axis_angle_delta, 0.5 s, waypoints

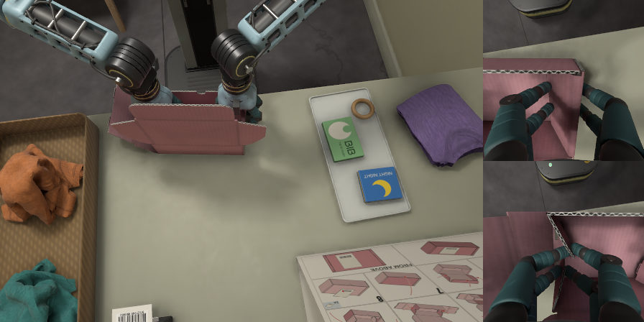R 498 -93 823, 0 1 -100, 13 99 1, 0, tips 17 3 124, 19 17 130, -19 6 127, -19 -8 128. L 512 88 815, 7 -1 -100, 15 99 0, 34, tips 18 26 131, 19 -24 131, -19 -22 131, -19 26 131. Base. Camera 865 67 1507, -33 2 -94, 12 99 -2

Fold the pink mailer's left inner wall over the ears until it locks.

right position: 0.1 -0.1 -0.4; rotation: -0.97 0.20 -0.15 0.5; thumb: 0.1 1.3 -1.0; index: 0.0 -1.8 -0.7; middle: 0.0 -1.0 -0.5; ring: 0.0 1.3 -0.6
left position: 0.1 0.8 -0.9; gripper: 0.5; thumb: 0.1 -0.9 -0.3; index: 0.0 1.4 -0.4; middle: 0.0 1.2 -0.4; ring: 0.0 -1.4 -0.4
base: 0.0 0.0 0.0
